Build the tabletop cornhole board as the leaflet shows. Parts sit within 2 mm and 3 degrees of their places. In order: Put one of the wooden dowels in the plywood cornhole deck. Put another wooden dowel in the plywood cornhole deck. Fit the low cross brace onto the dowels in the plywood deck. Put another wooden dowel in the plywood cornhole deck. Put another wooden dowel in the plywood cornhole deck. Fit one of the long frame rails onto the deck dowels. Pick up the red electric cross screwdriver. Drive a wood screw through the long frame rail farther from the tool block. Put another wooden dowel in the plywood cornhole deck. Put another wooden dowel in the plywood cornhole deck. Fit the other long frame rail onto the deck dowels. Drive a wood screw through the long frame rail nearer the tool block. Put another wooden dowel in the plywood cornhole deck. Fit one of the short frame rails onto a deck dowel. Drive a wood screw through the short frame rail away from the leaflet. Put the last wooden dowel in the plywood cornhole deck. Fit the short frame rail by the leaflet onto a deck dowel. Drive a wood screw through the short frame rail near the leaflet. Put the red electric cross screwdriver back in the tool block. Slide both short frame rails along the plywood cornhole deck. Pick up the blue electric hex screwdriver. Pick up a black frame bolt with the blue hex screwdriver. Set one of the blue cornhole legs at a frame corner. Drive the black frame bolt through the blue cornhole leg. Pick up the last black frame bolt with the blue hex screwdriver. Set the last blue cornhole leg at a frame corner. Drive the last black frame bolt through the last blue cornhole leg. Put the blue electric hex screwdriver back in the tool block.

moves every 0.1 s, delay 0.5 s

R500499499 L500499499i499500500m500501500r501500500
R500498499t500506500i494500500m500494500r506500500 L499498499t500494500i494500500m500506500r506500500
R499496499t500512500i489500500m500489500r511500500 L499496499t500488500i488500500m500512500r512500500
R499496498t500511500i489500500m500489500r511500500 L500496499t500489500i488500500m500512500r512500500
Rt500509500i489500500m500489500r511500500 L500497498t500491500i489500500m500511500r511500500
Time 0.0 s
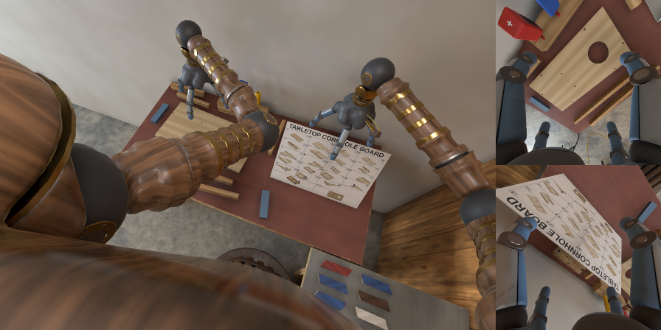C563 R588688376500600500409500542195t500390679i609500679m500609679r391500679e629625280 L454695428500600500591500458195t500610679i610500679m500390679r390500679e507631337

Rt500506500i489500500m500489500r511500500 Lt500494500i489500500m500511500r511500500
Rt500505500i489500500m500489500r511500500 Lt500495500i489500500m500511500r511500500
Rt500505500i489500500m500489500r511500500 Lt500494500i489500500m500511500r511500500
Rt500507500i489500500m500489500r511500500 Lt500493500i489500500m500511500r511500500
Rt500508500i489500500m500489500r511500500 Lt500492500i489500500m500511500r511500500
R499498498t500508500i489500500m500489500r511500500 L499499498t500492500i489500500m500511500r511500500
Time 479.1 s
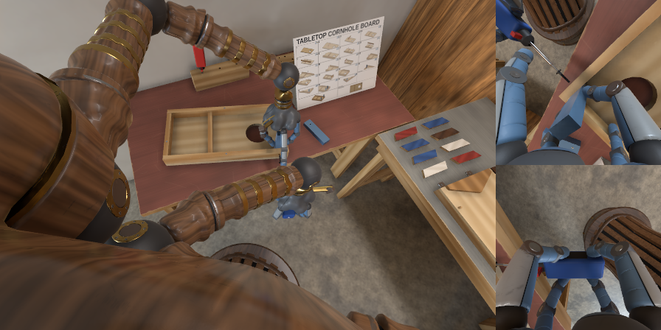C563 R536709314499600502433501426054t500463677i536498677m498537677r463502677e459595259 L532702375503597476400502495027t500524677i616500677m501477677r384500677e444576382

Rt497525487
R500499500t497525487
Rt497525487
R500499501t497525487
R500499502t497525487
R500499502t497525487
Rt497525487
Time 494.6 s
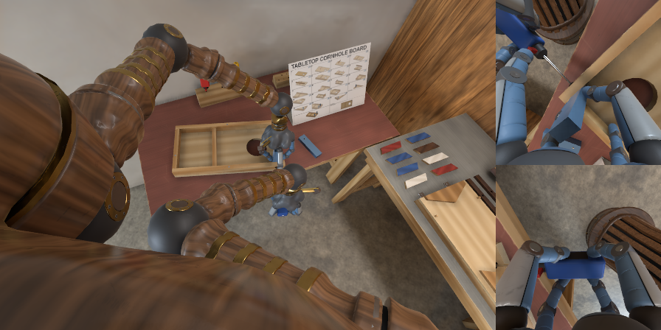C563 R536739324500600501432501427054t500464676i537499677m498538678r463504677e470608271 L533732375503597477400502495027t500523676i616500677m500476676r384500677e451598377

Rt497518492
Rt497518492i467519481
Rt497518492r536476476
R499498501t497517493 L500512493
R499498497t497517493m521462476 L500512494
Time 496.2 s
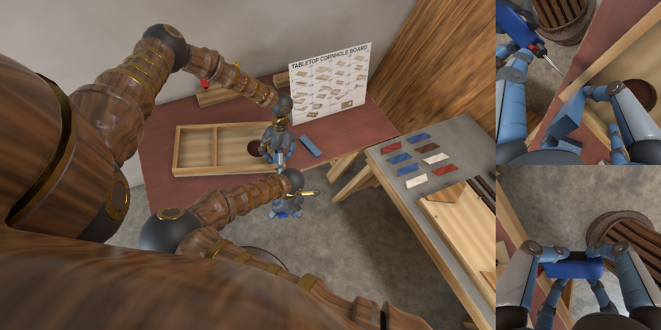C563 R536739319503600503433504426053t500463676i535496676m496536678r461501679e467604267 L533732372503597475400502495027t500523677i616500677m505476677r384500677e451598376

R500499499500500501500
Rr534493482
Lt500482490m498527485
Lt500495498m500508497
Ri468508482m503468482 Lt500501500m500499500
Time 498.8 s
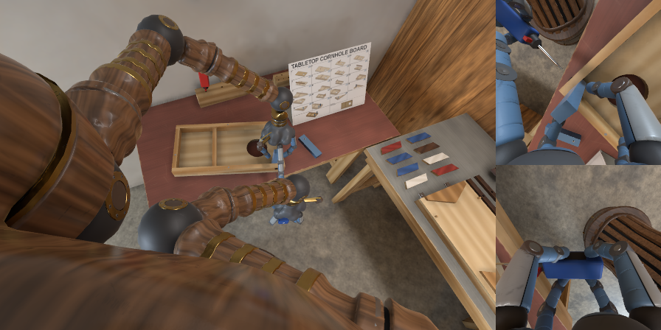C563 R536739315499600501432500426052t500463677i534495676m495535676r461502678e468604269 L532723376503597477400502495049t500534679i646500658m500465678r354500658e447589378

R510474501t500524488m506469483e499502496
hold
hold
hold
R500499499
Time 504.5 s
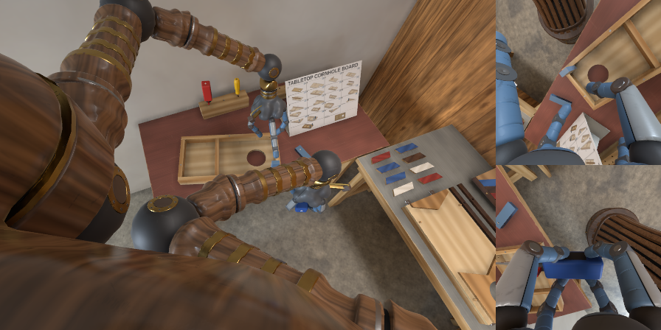C563 R550710319499600501423500436052t500463677i533496676m495535677r461502678e467600269 L523706390506597476401502486049t500534679i646500658m500465678r354500658e436580379

R500486499e502487502 L500487499e503489500
Le503497500
L501499498
hold
hold
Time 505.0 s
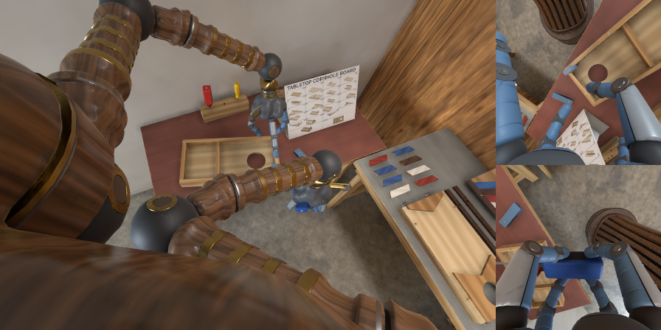C563 R550709319499600501423500436052t500463677i533496676m495535677r461502678e466599269 L522706390506597476401502486049t500534679i646500658m500465678r354500658e436578379

hold
R512489502501504500500 L495498504501499500500
R521481506501506500500
R516486505500504500500i468511480m511469483
R506495501 L501500499
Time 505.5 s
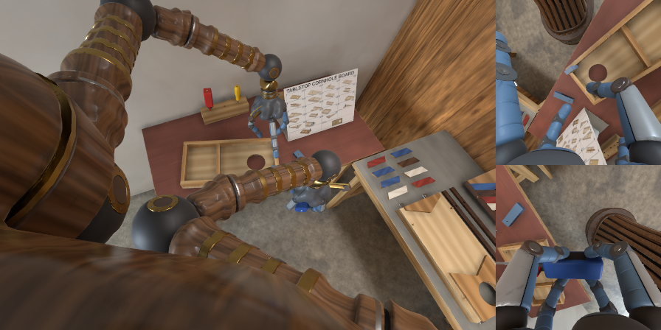C563 R550710319499600501423500436052t500463677i533496676m495535677r461502678e467600269 L523706389506597476401502486049t500534679i646500658m500465678r354500658e437579379

hold
hold
hold
hold
L501499498
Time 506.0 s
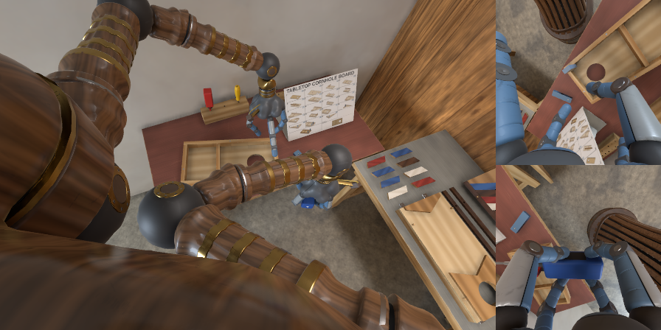C563 R556705321499600501419500441052t500463677i533496676m495535677r461502678e469599275 L521706391506597477401503485049t500534679i646500658m500465678r354500658e435579379

R501498499 L502499498
hold
hold
hold
R500497498 L500498498
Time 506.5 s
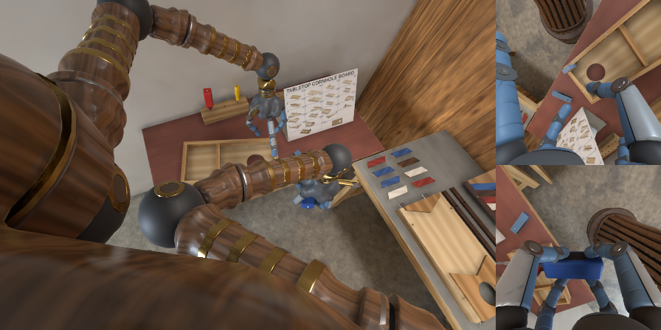C563 R556705321500600501419500441052t500463677i533496676m495535677r461502678e469598275 L521706391506597477401503485049t500534679i646500658m500465678r354500658e436579379

R500493498e501496501 L500493498e501500499
R501485498e501488501 L501486498e502492499
R501479498e501480502 L501479498e502484500
R501476498i467511480m512470484r533486483e501478503 L501476498e502481500
R501477498e501480502 L500477499e502482500
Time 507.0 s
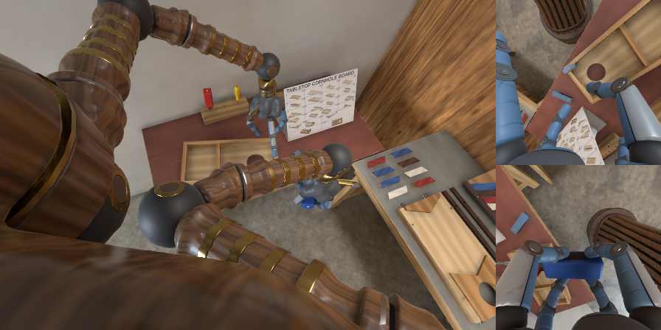C563 R556705321500600501419500441052t500463677i533496676m495535677r461502678e469598275 L521706391506597477401503485049t500534679i646500658m500465678r354500658e435579379

R500482498e502483502 L500483498e503486500
R500491499e502491502 L500492498
hold
L501499499
hold
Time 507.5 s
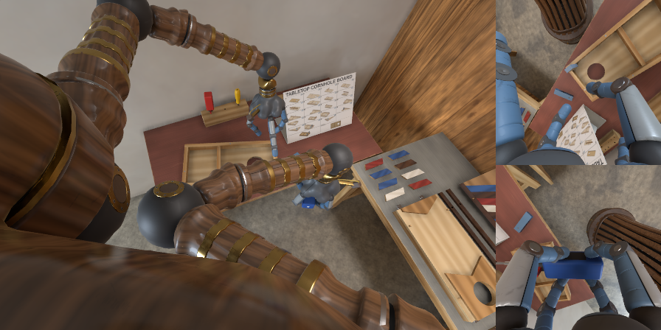C563 R556704321500600501419500441052t500463677i533496676m495535677r461502678e469597274 L521705391506597477401502485049t500534679i646500658m500465678r354500658e435578379

hold
hold
hold
R502498499500499500500
R505497502499498500500
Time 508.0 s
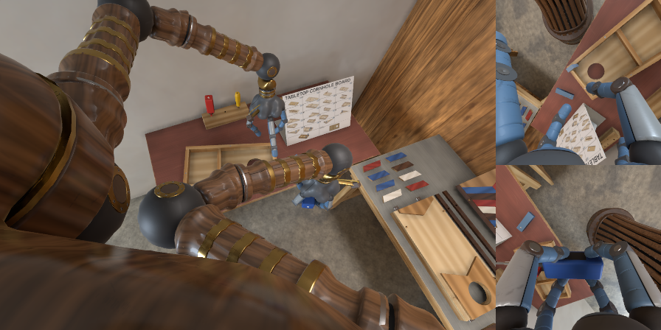C563 R556705321500600501419500441052t500463677i533496676m495535677r461502678e469599274 L521706391506597477401503485049t500534679i646500658m500465678r354500658e435579379

R507497505499498500500
R509497507498497500500
R512496508497496500500
R515494510496495501500
R517493511495494501500
R520492513495493500500t499526486i467512480r533485483
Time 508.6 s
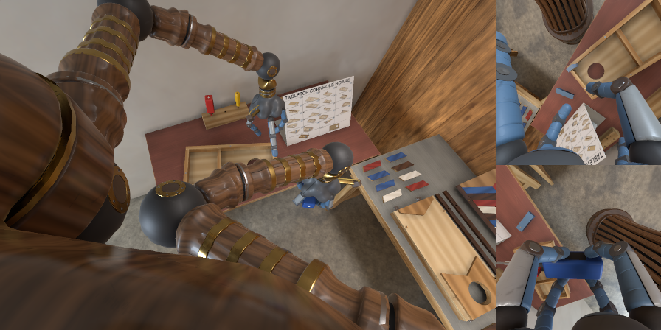C563 R557704322500600500420500439052t500463677i533496676m495535677r461502678e471599277 L521706391506597477401503485049t500534679i646500658m500465678r354500658e435579379

R522491514494493499500
R525490515493492499500
R528488515491490499500
R531486516490489499500
R534484516489488498500e533504527
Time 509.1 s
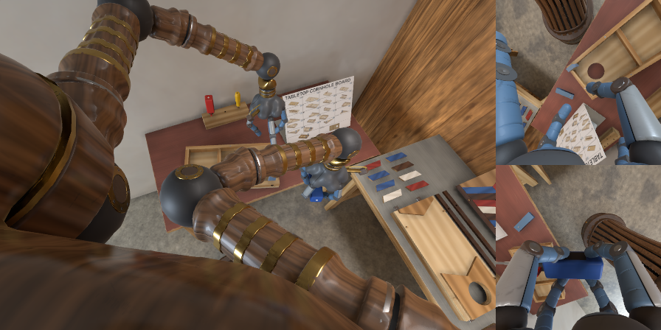C563 R564702328499600491427493432052t500463677i533496676m495535677r461501678e479601286 L521706391506597477401503485049t500534679i646500658m500465678r354500658e435579379

R537482516488487496500e534505525
R539480515486486495500e535507522
R540478514485485494500e535508520
R541476513485485493500
R544473513484484491500
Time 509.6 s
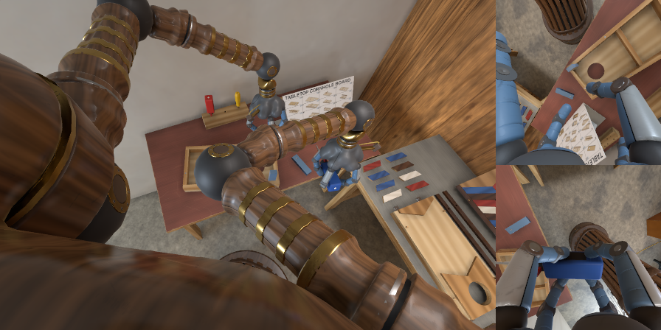C563 R580696336504596474440481422052t500463677i533496676m495535677r461501678e494604300 L521706391506597477401503485049t500534679i646500658m500465678r354500658e435579379

R548468513482481488500
R552463512480479484500
R553459511480480482500
R550458510482481482500
R545458509485482482500
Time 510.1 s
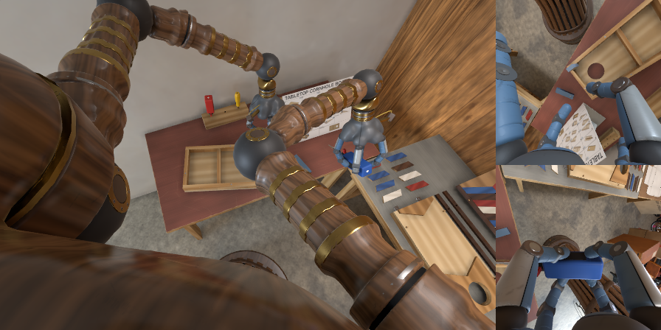C563 R606682345528581448462460417052t500463677i533496676m495535677r461501678e511609309 L521706391506597477401503485049t500534679i646500658m500465678r354500658e435579378

R539458509487485482500e520526491
R533459509489487483500e521524492
R528462508491489485500t499526486i467512479m513470484e519518494
R524465508493492487500e519513496
R519470507494494489500
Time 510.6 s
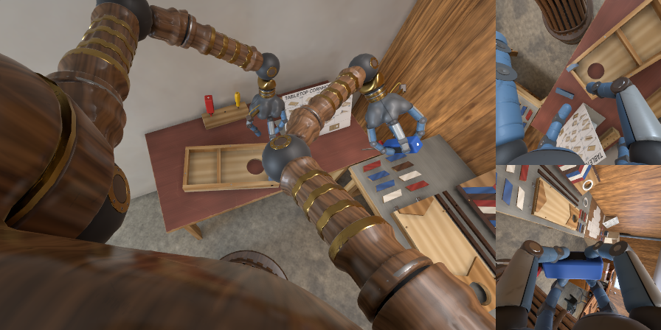C563 R632662351565548442475441423052t500463677i533496676m495535677r461501678e523621307 L521706391506597477401503485049t500534679i646500658m500465678r354500658e434579378

R514475506495495491500
R509480506497496492500
R506485503498498494500
R504490501498498496500
R502494500
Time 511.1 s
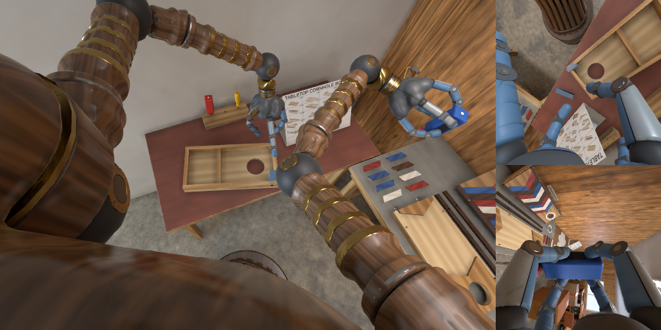C563 R649640358585516450472434430052t500463677i533496676m495535677r461501678e532630304 L521706391506597477401503485049t500534679i646500658m500465678r354500658e434579379

R501497499
R501498498
hold
hold
hold
